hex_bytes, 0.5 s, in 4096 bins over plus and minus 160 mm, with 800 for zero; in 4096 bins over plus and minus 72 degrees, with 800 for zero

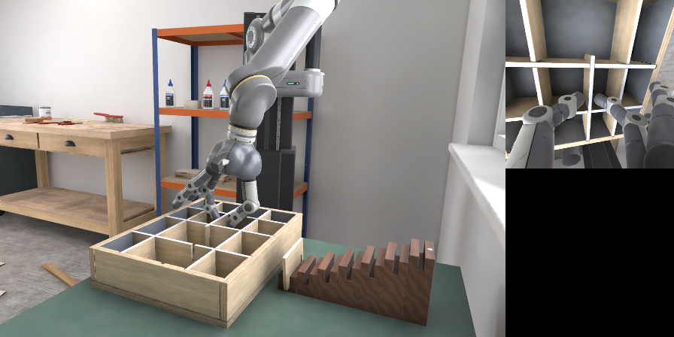R -57 259 772, -19 98 9, -89 -21 41, 16, tips 0 -21 175, 30 106 171, 0 18 178, -30 111 169. Camera 332, 0 19 98, 100 -3 0

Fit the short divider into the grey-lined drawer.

8038366DD800800800E148008107FD80086A7A68008008008008457BA
